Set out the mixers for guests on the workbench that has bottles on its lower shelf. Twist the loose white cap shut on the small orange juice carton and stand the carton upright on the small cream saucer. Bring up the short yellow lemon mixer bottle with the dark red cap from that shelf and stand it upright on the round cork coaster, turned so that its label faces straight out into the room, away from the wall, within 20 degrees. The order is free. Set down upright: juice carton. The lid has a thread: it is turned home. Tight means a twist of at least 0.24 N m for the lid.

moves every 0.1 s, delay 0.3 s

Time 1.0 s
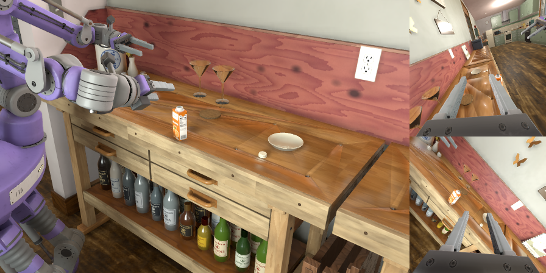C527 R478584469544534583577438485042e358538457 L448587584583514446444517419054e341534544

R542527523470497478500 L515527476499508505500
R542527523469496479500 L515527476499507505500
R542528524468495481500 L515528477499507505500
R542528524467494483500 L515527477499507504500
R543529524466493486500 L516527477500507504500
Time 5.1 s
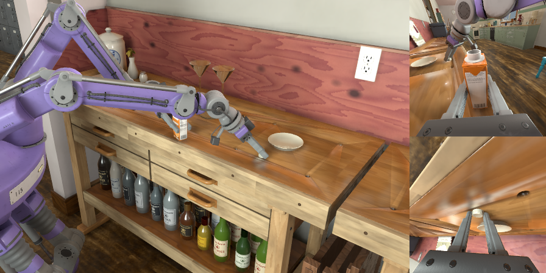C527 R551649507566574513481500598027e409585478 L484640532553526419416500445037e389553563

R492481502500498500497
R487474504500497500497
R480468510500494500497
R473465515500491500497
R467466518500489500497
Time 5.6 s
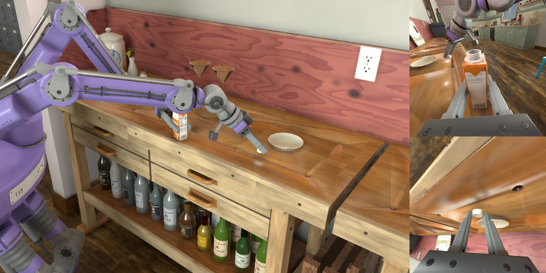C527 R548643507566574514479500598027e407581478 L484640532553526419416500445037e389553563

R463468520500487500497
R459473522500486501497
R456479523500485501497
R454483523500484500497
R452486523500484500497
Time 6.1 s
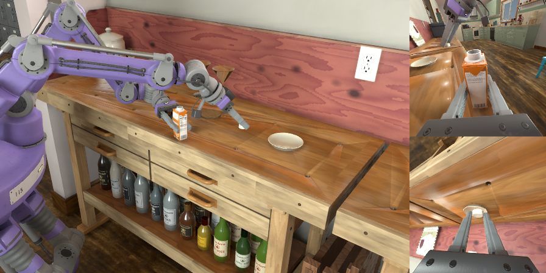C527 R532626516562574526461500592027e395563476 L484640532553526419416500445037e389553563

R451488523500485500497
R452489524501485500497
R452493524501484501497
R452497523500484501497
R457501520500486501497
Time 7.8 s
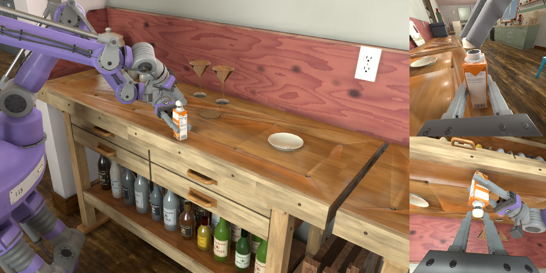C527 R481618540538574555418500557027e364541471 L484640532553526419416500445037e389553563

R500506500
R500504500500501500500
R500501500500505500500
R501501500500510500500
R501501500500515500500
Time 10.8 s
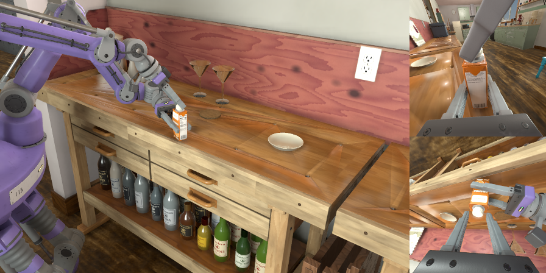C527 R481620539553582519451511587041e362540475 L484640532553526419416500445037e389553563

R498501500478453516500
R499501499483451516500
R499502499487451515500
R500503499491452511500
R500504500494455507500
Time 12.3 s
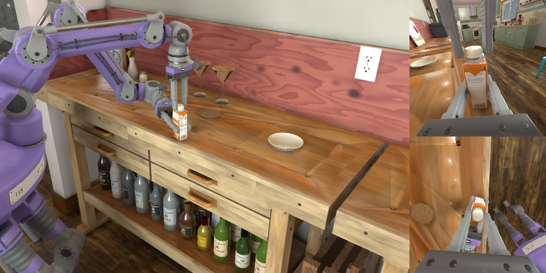C527 R480622538500600500430500429027e388560490 L484640532553526419416500445037e389553563

hold
R500501500500508500500
R500501500500517500500
R500501500500526500500
R500501500500534500500
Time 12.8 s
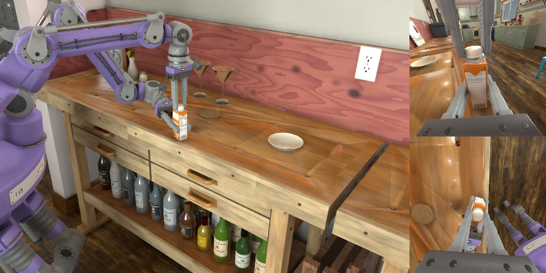C527 R480622538500600500428500430026e388560490 L484640532553526419416500445037e389553563

R500501500500543500500
R500502500500548500500
R500502500500550500500
R500502500500550500500
R500502500500550500500
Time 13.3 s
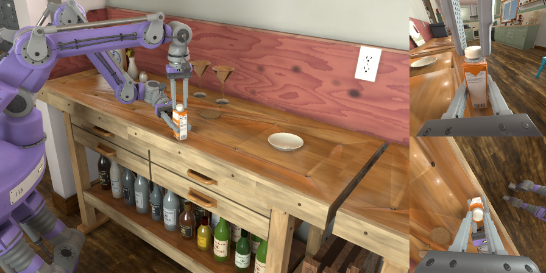C527 R480622538500600500401500484026e388560490 L484640532553526419416500445037e389553563

R500502500500550500500
R500502500500551500500
R500502500500551500500
R500502500500550500500
R500502500500550500500
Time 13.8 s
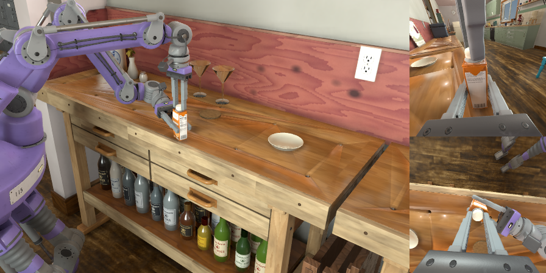C527 R480623538500600500428500569026e388560490 L484640532553525419416500445037e389553563

R500502500500550500500
R500502500500550500500
R500502500500551500500
R500502500500551500500
R500502501500550500500
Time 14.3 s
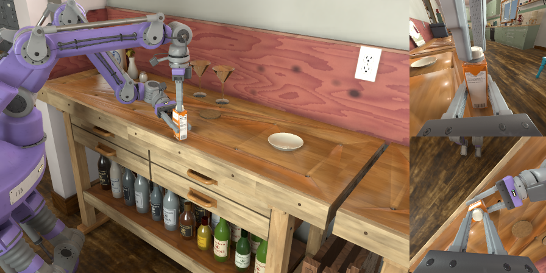C527 R480623538500600500512500599026e388560489 L484640532553525419416500445037e389553563

R500502501500550500500
R500502501500550500500
R500502501500549500500
R500502501500544500500
R500502501500537500500
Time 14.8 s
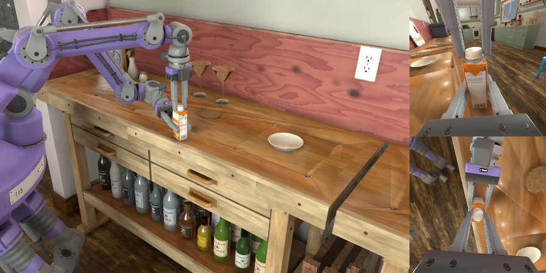C527 R480623538500600500587500550026e388560489 L484640532553525419416500445037e389553564

R500502501500529500500
R500502501500524500500
R500502501500519500500
R500502500500516500500
R501502500500511500500 L501500500500498500496
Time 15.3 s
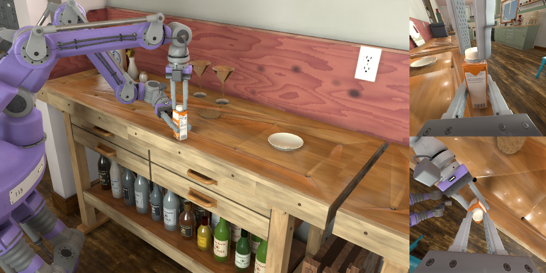C527 R480623538500600500599500484026e388560489 L484640532553525419416500445037e389553564

L501500500500498500508
hold
hold
hold
hold
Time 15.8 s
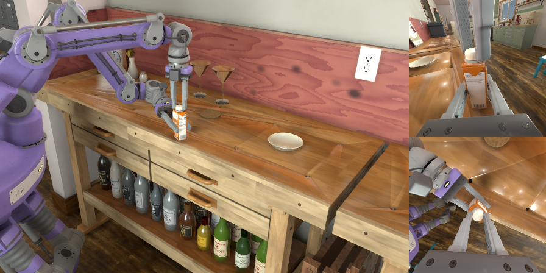C527 R480623538500600500595500468026e388560490 L484640532551526418415499447038e389553564

R501502500500502500524
hold
hold
hold
hold
hold
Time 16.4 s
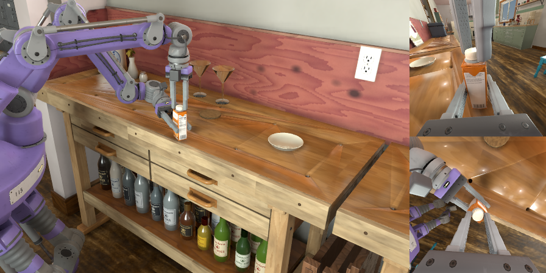C527 R480623538500600500594500467038e388560490 L484640532552526419416499446038e389553564

R500497501500499499500
R500493501500496499500
R500487500501489498500
R500480499501481496500
R498479497501473494500
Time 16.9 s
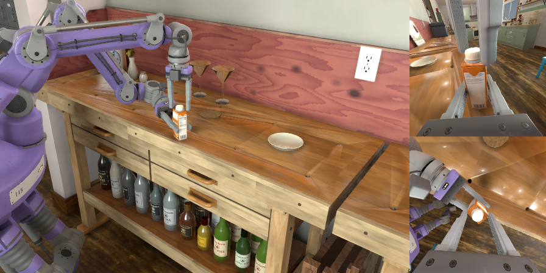C527 R480623538500600500594500467050e388560490 L484640532553526419416500445038e389553563

R495486496501466493500
R492497493501462492500
R490505492500461491500
R490509491499461491500
R490510491498461490500
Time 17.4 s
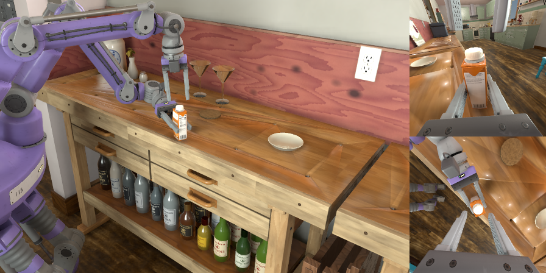C527 R479615537509600504599491512050e383554486 L484640532553526419416500445038e389553563

R489511492498461490500 L502498500
R489511492497461489500 L506494500
R489510491496461488500 L514487499
R489510491495462488500 L523480497500499500500
R489511492495462487500 L533477496500497500500
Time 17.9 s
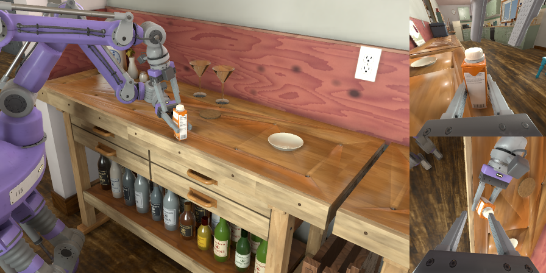C527 R473620532521597513563476574050e370544478 L484640532553526419416500445038e389553563

R489512492494462486500 L543477495500495500500
R489514491493463486500 L550482495500492499500
R489519491493464485500 L554490495500488499500
R488527491493465485500 L556496495500486500500
R488536491493468485500 L557499495500485500500
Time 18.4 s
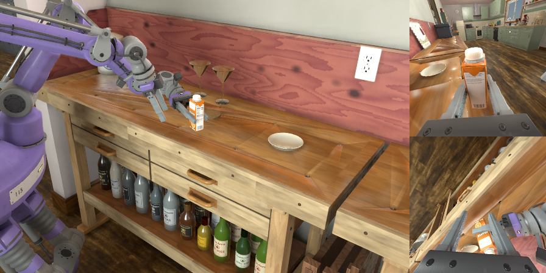C527 R467626528532592523494478597050e359538471 L501629530557526422419499441038e388552561

R489544492495474487500 L557501496500484499500
R491549494497482490500 L557501496500484499500
R494551496498490494500 L557501497500484500500
R495552497499495497500 L557501497500485500500
R496553498500498498500 L556501497499485500500
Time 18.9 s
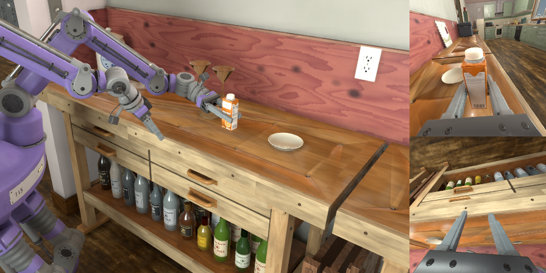C527 R461644523540585534439496579050e356537469 L531628528575526439436500423038e397559558

R497553497501500499500 L556500496500484499500
R497549497 L554500497500484499500
R497543498501500500500 L551501497500485500500
R497533499 L541506498500488500500
R498522499500500500500 L527513498500492499500
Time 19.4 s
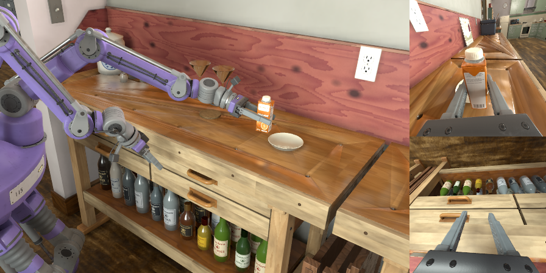C527 R459672522543582537434500575050e374546475 L561628526588526461460500409038e408573552

R498512499 L514519499500496499500
L506522500
L501519501
L500514500
L500508500
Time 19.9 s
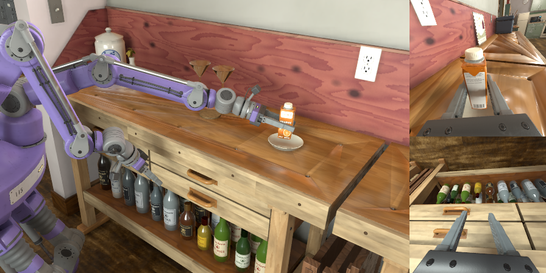C527 R458685521543582538434500575050e387555479 L577634526593526475474500403038e418593547

hold
hold
hold
L500500501500500500537
hold
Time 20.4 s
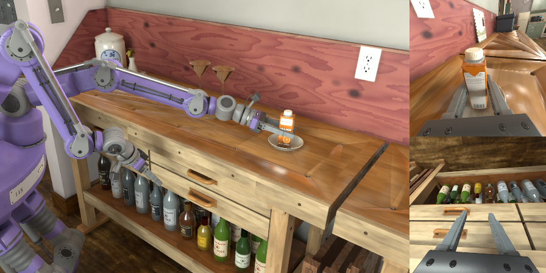C527 R458685521543582538434500575050e387555479 L578640525593526475474500403038e419597547

hold
hold
hold
hold
hold
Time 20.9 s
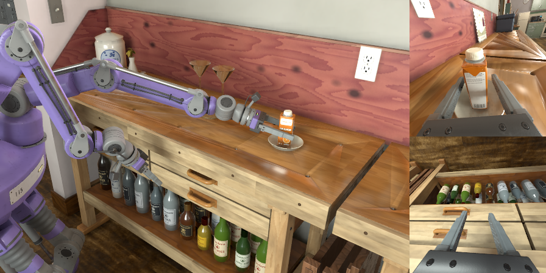C527 R458685521543582538434500575050e387555479 L578640526593526475474500403075e419597547

hold
L497499500
L493496502
L484490504
L474484507
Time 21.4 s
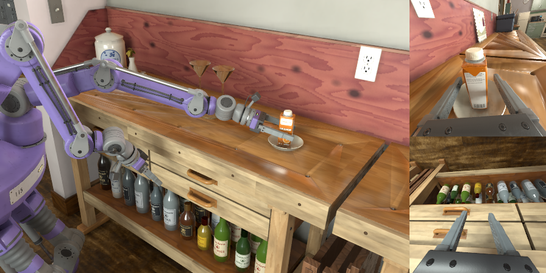C527 R458685521543582538434500575050e387555479 L577640526593526475474500403075e419597547

R500500500 L465478510
L459474511
L456470510500502501500
L456467509501504503500
L458465508501506504500
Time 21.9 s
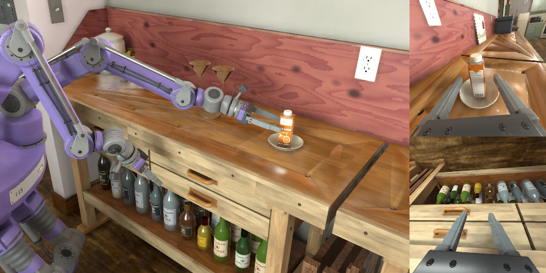C527 R458685521543582538434500575050e387555479 L565632529593526475474500403075e412580549

L460464507501507504500
L461463505502509504500
L461462505502509505500
L461461505502509505500
L460461505502509505500
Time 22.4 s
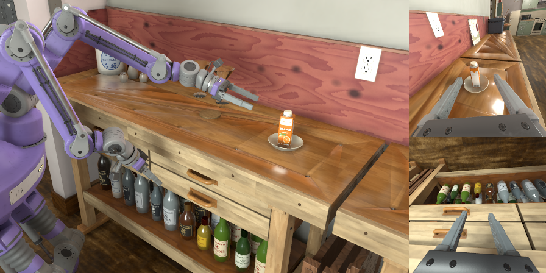C527 R458685521543582538434500575050e387555479 L542613533589531467465500406075e393555552

L461462504502509505500
L461462505503509504500
L461462505503510504500
L460461505503510504500
L460462505503509504500
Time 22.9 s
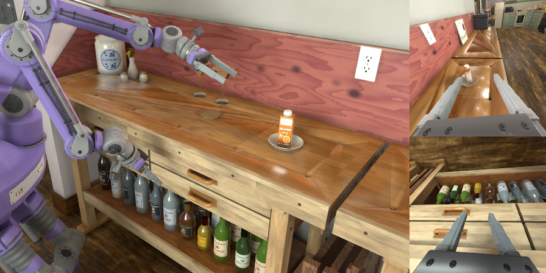C527 R458685521543582538434500575050e387555479 L520593536579541455450500413075e373542554

L461462505503509504500
L461462505503509504500
L461462505503509504500
L463464505503508504500
L467468505503508504500
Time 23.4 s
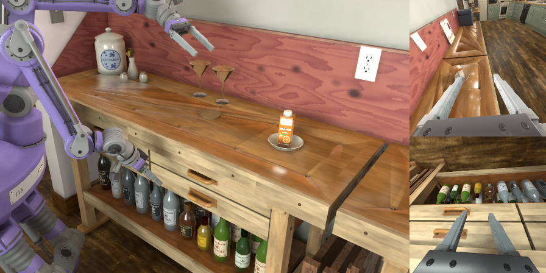C527 R458685521543582538434500575050e387555479 L499572538567550445436500423075e356536553

L474475504502506503500
L483484502501504501500
L491492501
L497497500500501500500
hold
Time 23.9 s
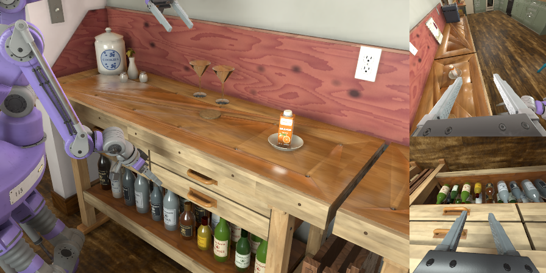C527 R458685521543582538434500575050e387555479 L481555541556557440427500432075e348535552

hold
hold
R499502500 L500502500
R499506500e498506500 L500506500e501506501
R498512501e495512499 L500512500500500501500e502513501
R498517500e492518498 L499517500e502521501
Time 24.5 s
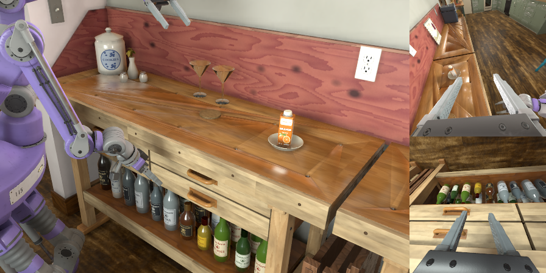C527 R458685521543582538434500575050e387555479 L480554541555557439426500433075e348535552

R499519500e492521497 L498520500e501524501
R501524500e495525498 L500524500e500525501
R502526500e498526499 L502526500e500523501
R501524500e498523499 L502523500e500522501
R501521500e497521499 L501520500e500521500
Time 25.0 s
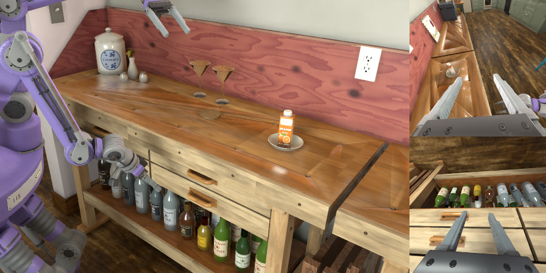C527 R457693521543582538434500575050e385563478 L480562541554558439426499433075e348542552

R500518500e496519499 L500518500e501521500
R500519500e497520499 L500519500e500521500
R501520500e498521499 L500521500e500521500
R501522499e499522499 L500522500e500521500
R501522499e500522499 L500522500e500521500
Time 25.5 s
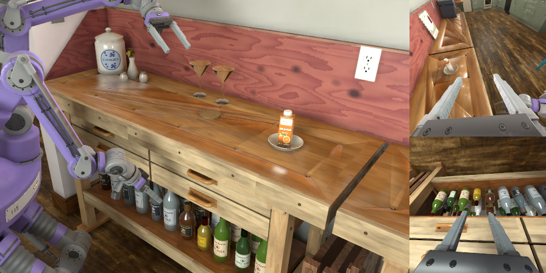C527 R458705521543582538434500575050e383575478 L480574541555557439426499433075e348554552

R501522500e500522500 L500522500e500521500
R500522501e500521500 L501522500e501521500
R500521500e500521500 L501521500e501520500
R500520500e499520499 L501520500e501521499
R500521500e500521499 L500521500e501522499
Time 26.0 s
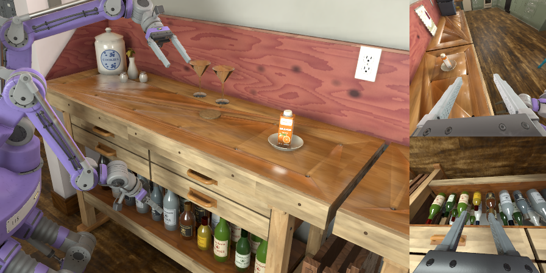C527 R458718521543582538434500575050e383589478 L480587541555557439426499433075e348567552

R500522500e500521499 L500522500e501522499
R501520500e500520499 L500520500e501522499
R501519500e499519498 L500519500e501522499
R500518500e498519498 L500518500e502522499
R500514500e495516497 L499514500e503523499
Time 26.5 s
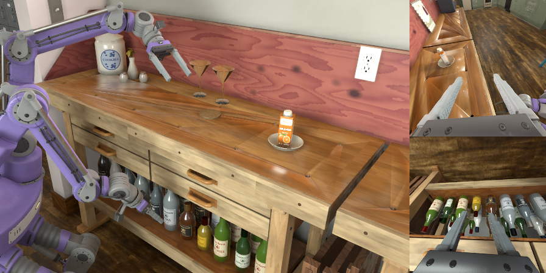C527 R458728521543582538434500575050e383598477 L480597541555557439426499433075e349577552

R500508500e496510497 L499508500e502516499
L499502500500500499500
hold
hold
L501502500
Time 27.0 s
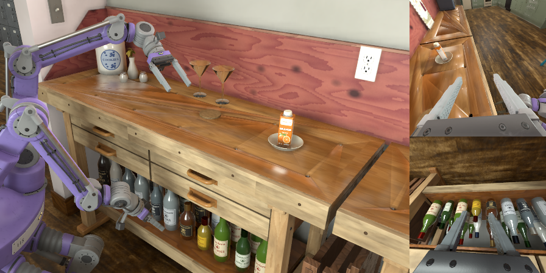C527 R458736521543582538434500575050e381607476 L480605541555558439426499433075e350588552

hold
R501501501500500499500
R504502503501500498500
R508505507502500498500
R516508513504500496500
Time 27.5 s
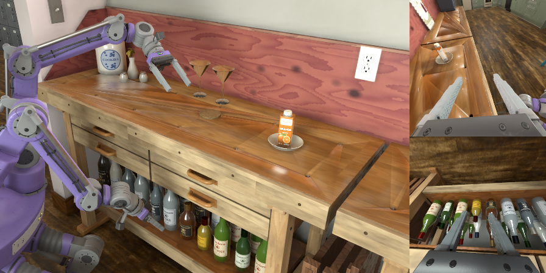C527 R458736521543582538434500575050e381606476 L480605541555557439426500433075e350588551

R524511520506500493500
R531515526508500491500
R535517531509500489500
R537517532510500489500
R537517532510500489500
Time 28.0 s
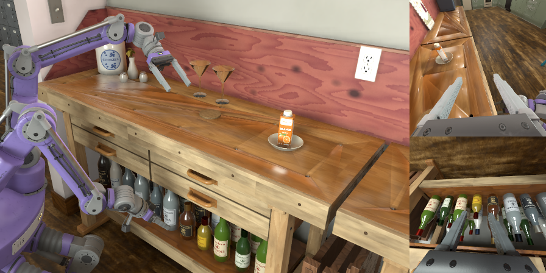C527 R465739527548577542434500575050e387612478 L480605541555557439426500433075e350588551

R537517531510500489500
R536516530509500489500
R531514526508500490500
R524512522507500492500
R517508515505500494500
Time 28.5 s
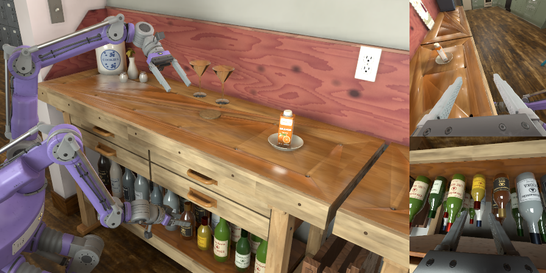C527 R484748544562557554434500575050e400633486 L480605541555557439426500433075e350588551

R510505509
R504502503501500499500
hold
hold
R500501501
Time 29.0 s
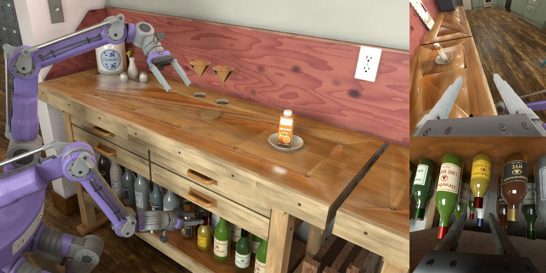C527 R496753554568543560434500575050e405649491 L480605541555557439426500433075e350588551

R503503503
R507507506
R511511510
R513514512
R514515513
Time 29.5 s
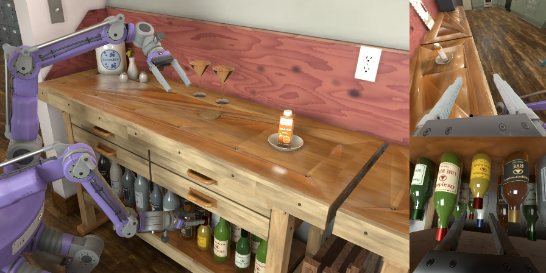C527 R497754555568543560434500575050e405650491 L480605541555557439426500433075e350588551

R514515512
R512512510
R508509507
R504505504
hold
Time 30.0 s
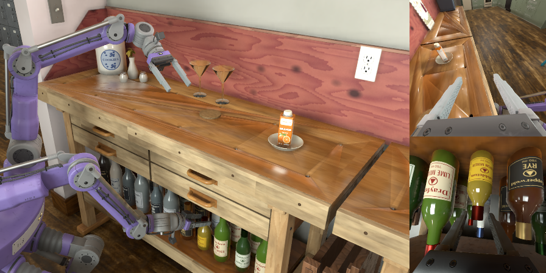C527 R504762561568543560434500575050e406660494 L480605541555557439426500433075e350588551

hold
R500500500500500500460
R500500500500500500460
R500500500500500500460
R500500500500500500460
R500500500500500500470
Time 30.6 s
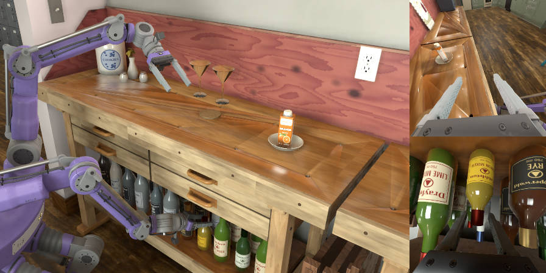C527 R506764563568543560434500575050e406664495 L480605541555557439426500433075e350588551

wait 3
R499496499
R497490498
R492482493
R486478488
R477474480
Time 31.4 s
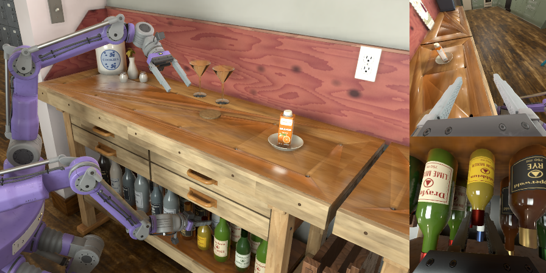C527 R506763562568543560434500575028e406663495 L480605541555557439426500433075e350588551

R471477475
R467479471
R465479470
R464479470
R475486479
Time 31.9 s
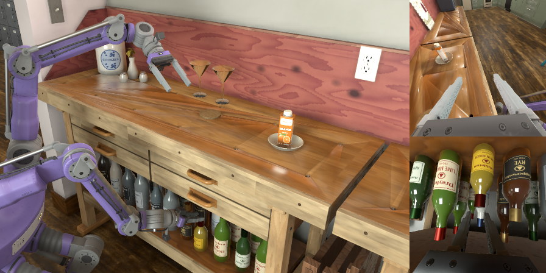C527 R496752554568542560434500575029e405648491 L480605541555557439426500433075e350588551

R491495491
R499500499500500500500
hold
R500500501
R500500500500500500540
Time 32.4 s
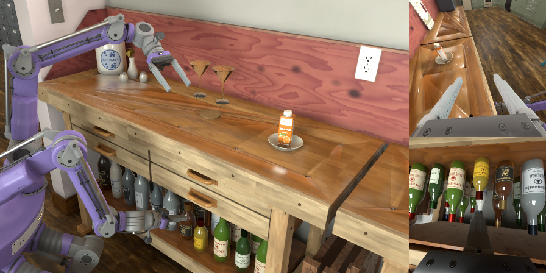C527 R482744542568542560434500575000e402636486 L480605541555557439426500433075e350588551

R500500500500500500540
R500500499500500500540
R500500500500500500539
hold
hold
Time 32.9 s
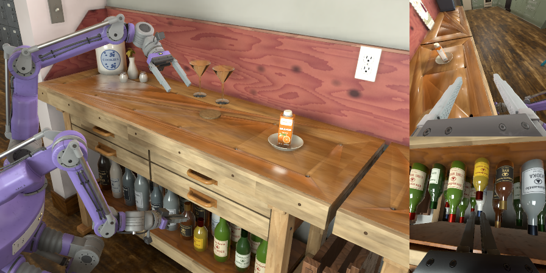C527 R482744542568542560434500575018e402636486 L480605541555557439426500433075e350588551

hold
hold
R502502502
R505505505
R510512510
R516519516
